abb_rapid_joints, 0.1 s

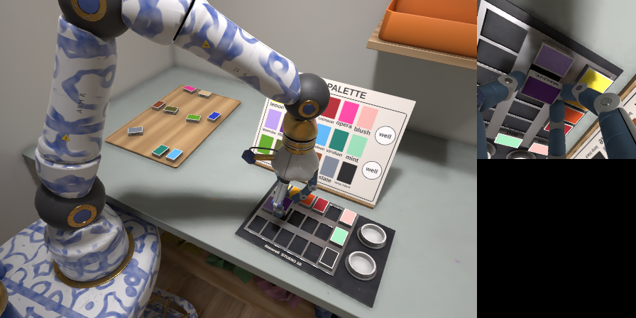R joints 29 16 -35 109 15 57 -59, 288 -351 41, 7 -1 -100, 98 -19 7, 31, tips 0 -46 147, 11 7 147, -10 7 147. Torso joints 371. Base. Camera -199 -407 540, 72 26 -64, 37 -93 4
MoveAbsJ [28.6,15.6,-35.2,108.6,14.6,56.9,-59.3], vmax, fine, tool0;
g_MoveTo 31.3;
Set_thumb [0.0,-45.6,146.8];
Set_index [11.3,6.6,147.4];
Set_middle [-10.3,6.8,146.9];
Set_torso [371.4];
Set_base [0.0,0.0,0.0];

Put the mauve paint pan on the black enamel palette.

MoveAbsJ [28.8,16.4,-35.0,108.7,15.0,56.5,-59.4], vmax, fine, tool0;
g_MoveTo 16.3;
Set_thumb [0.0,-39.5,146.1];
Set_index [9.0,2.9,145.7];
Set_middle [-7.9,3.4,145.7];
